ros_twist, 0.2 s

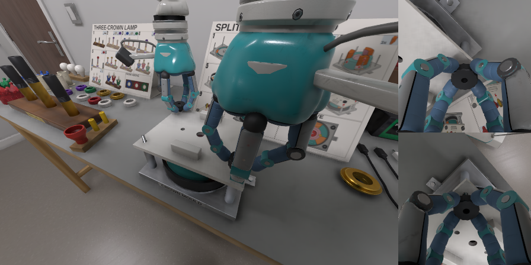R 272 -53 123, 0 0 -100, 41 91 0, 22, tips 0 -16 122, 18 0 122, 0 19 122, -17 0 122. L 457 48 104, -1 -1 -100, 42 91 -1, 22, tips 0 17 123, 18 0 123, 0 -18 123, -17 0 123. Base. Head 0 38. Camera 163 0 250, 78 0 -62, 0 -100 0

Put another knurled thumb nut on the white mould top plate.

right_twist: {linear: {x: 0.008, y: -0.003, z: -0.002}, angular: {x: 0.00, y: 0.00, z: 0.00}}
right_gripper: {position: 0.007}
right_thumb: {thumb_x: 0.000, thumb_y: 0.000, thumb_z: 0.000}
right_index: {index_x: 0.000, index_y: 0.000, index_z: 0.000}
right_middle: {middle_x: 0.000, middle_y: 0.000, middle_z: 0.000}
right_ring: {ring_x: -0.005, ring_y: 0.000, ring_z: 0.000}
left_twist: {linear: {x: 0.000, y: 0.000, z: 0.000}, angular: {x: 0.00, y: 0.00, z: 0.00}}
left_gripper: {position: 0.007}
left_thumb: {thumb_x: 0.000, thumb_y: 0.000, thumb_z: 0.000}
left_index: {index_x: 0.000, index_y: 0.000, index_z: 0.000}
left_middle: {middle_x: 0.000, middle_y: 0.000, middle_z: 0.000}
left_ring: {ring_x: 0.000, ring_y: 0.000, ring_z: 0.000}
cmd_vel: {linear: {x: 0.000, y: 0.000}, angular: {z: 0.00}}
head: {pan: 0.00, tilt: 0.00}
